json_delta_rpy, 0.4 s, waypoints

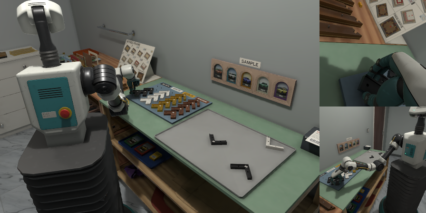R 660 -286 49, 4 -1 -100, 97 -24 4, 26, tips 16 26 124, 24 67 125, 7 67 125, -10 43 56, -22 42 51. Base. Camera -913 -304 754, 88 -9 -47, -14 -99 -6

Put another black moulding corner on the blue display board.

{"arm": {"position": {"x": -0.3, "y": -1.1, "z": -4.5}, "grip": 0.13, "thumb": {"thumb_x": 3.5, "thumb_y": 31.0, "thumb_z": -12.0}, "index": {"index_x": -2.4, "index_y": -15.9, "index_z": -5.0}, "middle": {"middle_x": -1.2, "middle_y": -15.5, "middle_z": -6.1}, "ring": {"ring_x": -0.2, "ring_y": -0.2, "ring_z": -0.1}, "little": {"little_x": 0.5, "little_y": -0.4, "little_z": 0.3}}, "base": {"forward": 0.4, "left": -0.1, "turn_left": 0.0}}
